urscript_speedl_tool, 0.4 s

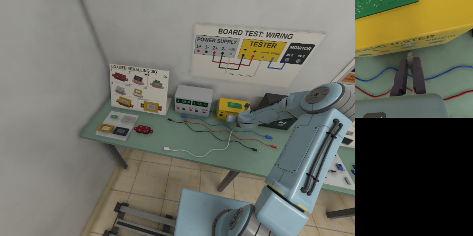R 381 692 574, 13 78 61, 98 0 -21, 12. Base. Camera 748, 0 76 65, 100 0 0

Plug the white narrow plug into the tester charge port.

speedl(in_tool([0.034, 0.000, 0.026, 0.02, -0.03, -0.01]), a=5)
rq_move(254)
set_base([0.000, 0.000, 0.000])
